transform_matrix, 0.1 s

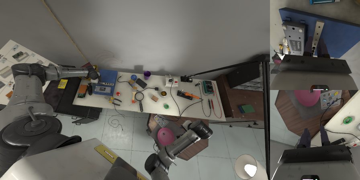R 385 -277 169, 0 0 -100, 35 94 0, 30. L 363 537 89, 0 0 -100, 90 44 -1, 18. Base. Head 32 68. Camera 209 30 867, 32 20 -93, 53 -85 0
right matrix: -0.939 0.345 -0.002 0.385 0.345 0.939 -0.001 -0.277 0.001 -0.002 -1.000 0.169; gripper: 0.030
left matrix: -0.441 0.897 -0.005 0.363 0.897 0.441 -0.004 0.537 -0.001 -0.006 -1.000 0.089; gripper: 0.018
base: 0.000 0.000 0.000
head: 0.559 1.186

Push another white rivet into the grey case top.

right matrix: -0.939 0.345 -0.002 0.384 0.345 0.939 0.000 -0.277 0.002 -0.001 -1.000 0.169
left matrix: -0.441 0.897 -0.005 0.367 0.897 0.441 -0.002 0.536 0.000 -0.005 -1.000 0.089
head: 0.556 1.185
